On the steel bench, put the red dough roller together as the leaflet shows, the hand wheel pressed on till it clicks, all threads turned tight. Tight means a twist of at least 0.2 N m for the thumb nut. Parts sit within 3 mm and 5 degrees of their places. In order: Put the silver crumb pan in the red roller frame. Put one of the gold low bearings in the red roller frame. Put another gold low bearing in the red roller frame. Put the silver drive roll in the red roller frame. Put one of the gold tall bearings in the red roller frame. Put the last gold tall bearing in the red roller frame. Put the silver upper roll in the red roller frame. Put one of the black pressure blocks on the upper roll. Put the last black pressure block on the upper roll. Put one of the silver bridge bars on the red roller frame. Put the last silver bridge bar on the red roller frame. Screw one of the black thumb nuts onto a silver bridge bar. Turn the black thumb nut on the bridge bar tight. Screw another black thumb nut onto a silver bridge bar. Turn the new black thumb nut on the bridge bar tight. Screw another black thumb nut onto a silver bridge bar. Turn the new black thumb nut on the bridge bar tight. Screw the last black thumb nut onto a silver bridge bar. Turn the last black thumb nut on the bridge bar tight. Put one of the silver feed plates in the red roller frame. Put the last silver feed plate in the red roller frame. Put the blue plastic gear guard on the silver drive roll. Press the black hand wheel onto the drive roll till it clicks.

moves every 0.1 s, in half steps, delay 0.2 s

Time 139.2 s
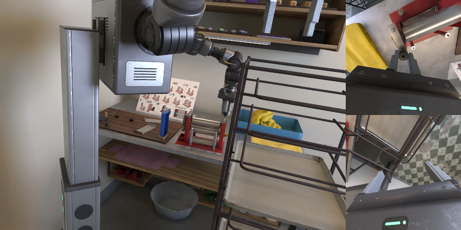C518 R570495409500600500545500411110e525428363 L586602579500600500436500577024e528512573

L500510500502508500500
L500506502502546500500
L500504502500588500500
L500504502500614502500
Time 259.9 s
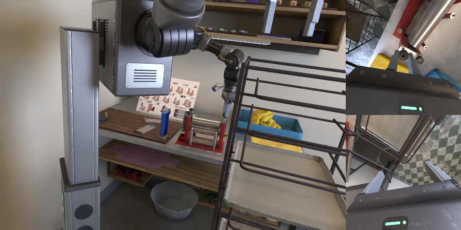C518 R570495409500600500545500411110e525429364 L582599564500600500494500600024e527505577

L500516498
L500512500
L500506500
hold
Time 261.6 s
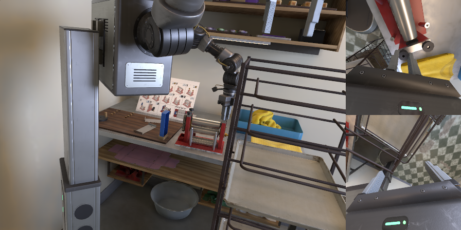C518 R570495409500600500545500411110e525428363 L582604564500600500587500550024e529504574

L500502502500620500500e500502500
L500502502502620500500e500500500
L500502502502622500500e500502502
L500502502500620500500
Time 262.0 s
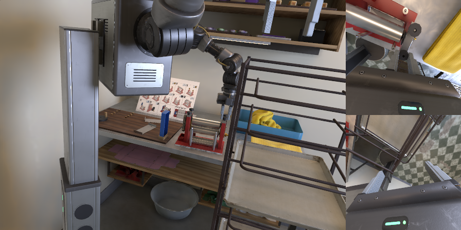C518 R570495409500600500545500411110e525428363 L582604564500600500595500469024e529504574

L502502502500622500500e502502500
L502502502502622500500e502504500
L502502502502620500500e498504500
L502502502502620500500e500502500
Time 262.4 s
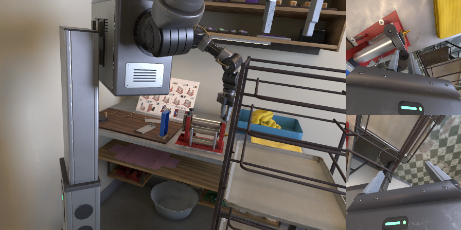C518 R570495409500600500545500411110e525428363 L582604564500600500531500405024e528504574

L502502502500620500500e498502500
L502502502500620500500e502500500
L502502502502620500500e502502500
L502502500502622500500e502502500
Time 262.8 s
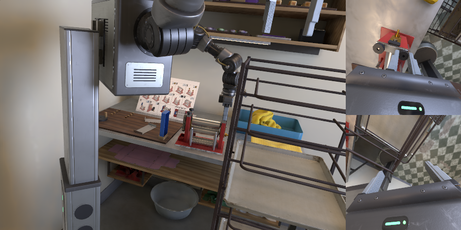C518 R570495409500600500545500411110e525428363 L582604564500600500452500413024e528503575

L502502500502622500500e502502500
L502502500502622500500e500500498
L502502500502620500500
L502502500502612500500
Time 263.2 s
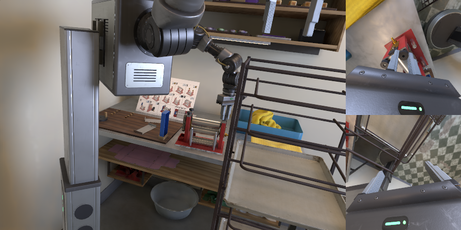C518 R570495409500600500545500411110e525428363 L582604564500600500405500467024e528503575

L502502500500574500500
L502502498500534500500
hold
hold
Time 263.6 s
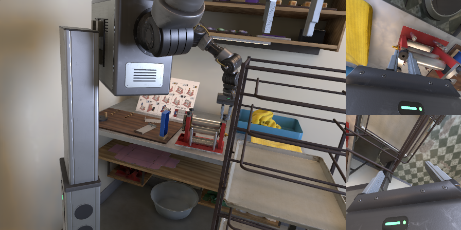C518 R570495409500600500545500411110e525428363 L582604564500600500402500521024e529501573

hold
L500502500500498500510
L500502500500498500509
hold
hold
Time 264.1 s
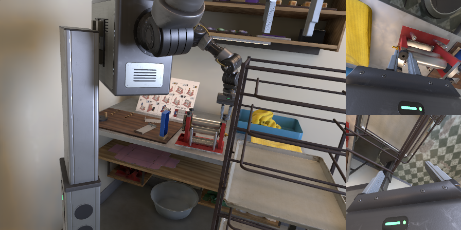C518 R570495409500600500545500411110e525428363 L582604564500600500402500521028e529501573

L500498500500472500500
L500496498500428500500
L500496498500390500500
L500498500500376500500
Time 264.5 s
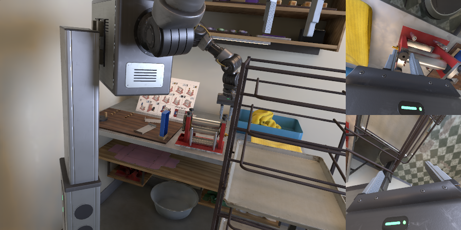C518 R570495409500600500545500411110e525428363 L582604564500600500400500500033e529502574

L500500500500374500500
L500500502500374500500
L500500502500374498500
L498500500500374498500
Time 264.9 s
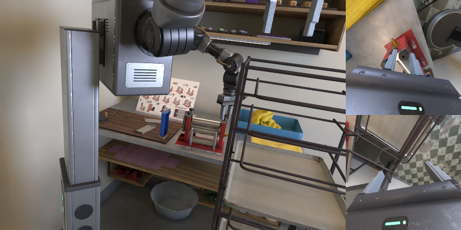C518 R570495409500600500545500411110e525428363 L582603564500600500427500432033e528508575

L498502498500374500500e500520500
L498500500500372500500e500508500
L500500500500374500500e502500498
L500498500500374500500
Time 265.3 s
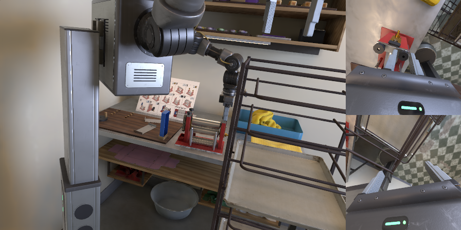C518 R570495409500600500545500411110e525428363 L582604564500600500515500401033e527512576

L500500500500374500500e500504498
L500502500500372500500e500496498
L500500500500372500500e500494498
L500498500500374500500e498496498
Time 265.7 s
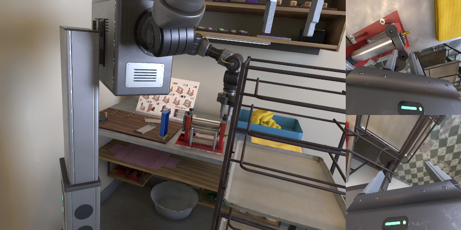C518 R570495409500600500545500411110e525429364 L582604564500600500586500448033e527512576

L500498500500374500500e496500500
L500500500500372500500e496502500
L500500500500372498500e496502504
L500500502500372498500e500498502
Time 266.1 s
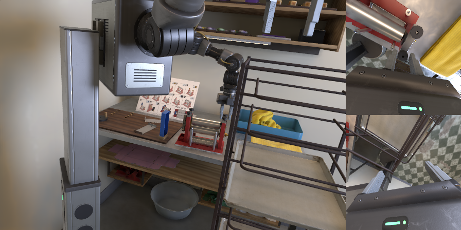C518 R570496409500600500545500411110e524429364 L582604564500600500595500532033e527512576

L498502500500374500500e500502498
L500500500498374500500e502498498
L500500498498374500500e498500500
L500498500500374500500e498498500
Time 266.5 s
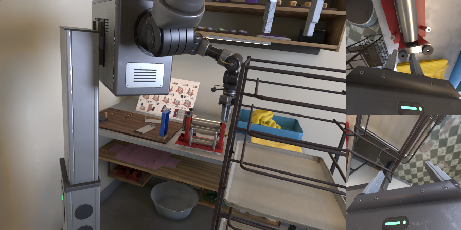C518 R570495409500600500545500411110e525428363 L582604564500600500546500589033e527512576

L498500500500374500500e496504502
L500498500500374498500
L500500500500400498467
L498502502500446500500
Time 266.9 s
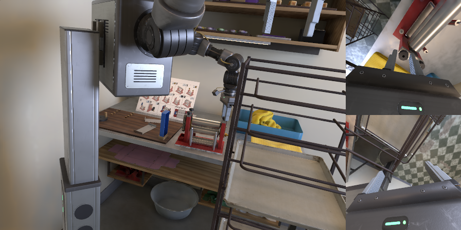C518 R570495409500600500545500411110e525428363 L582604564500600500462500593033e527513577

hold
L500500500500498500500
hold
hold
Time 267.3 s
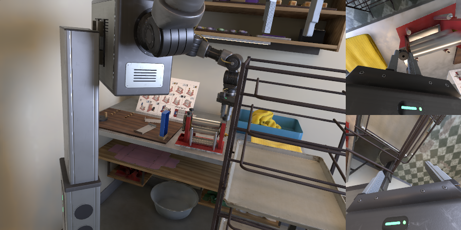C518 R570495409500600500545500411110e525428363 L582604564500600500433500574024e526515577

L500500500500548500500
L500500500500594502500e505476493
L500500500500622502500
L500500500500622502500
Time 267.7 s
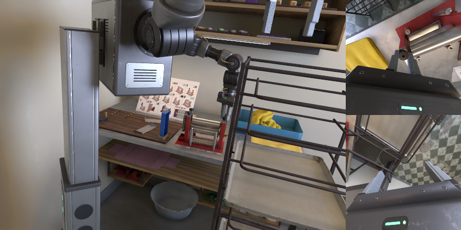C518 R570495409500600500545500411110e525428363 L582604564500600500458500591024e527513577

L500500500500624502500
L500500500500624500500e505466493
L500500500502624500500
L500500502502624502500
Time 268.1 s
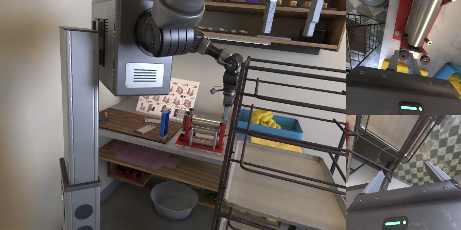C518 R570495409500600500545500411110e525428363 L582604564500600499540500592024e528507576

L500500502502624502500e505486491
Re498500502 L500500502502624500500e502496498
L500500502502624500500e500502500
L500500502500622500500e500498498
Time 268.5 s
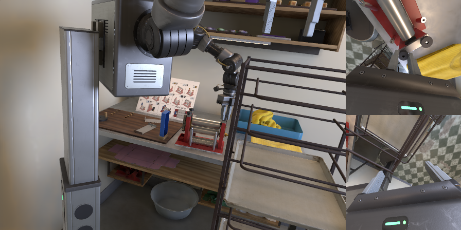C518 R570496409500600500545500411110e524429364 L582604564500600500596500529024e528504575

L500500502502622500500e502502500
L500500502502624500500e498502500
L502500502500624500500e498504500
L502500502500626500500
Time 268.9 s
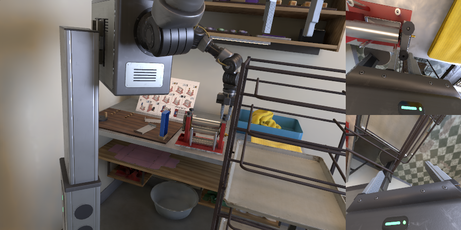C518 R570495409500600500545500411110e525428363 L582604564500600500579500439024e528504575

L502500502502624500500e502496496
L502500502502624500500e502498498
L502500502502624500500e500500500
L502500502502626500500e502502500
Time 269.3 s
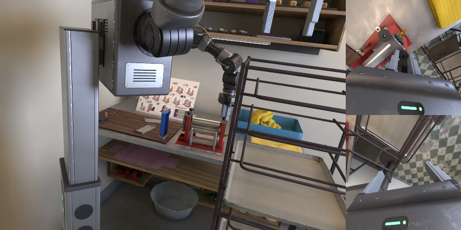C518 R570495409500600500545500411110e525428364 L582604564500600500518500402024e529503574

L502500500502626500500e502504500
L502500500502624500500e500500498
L502500500500624500500e502496498
L502500500500624500500e500498498
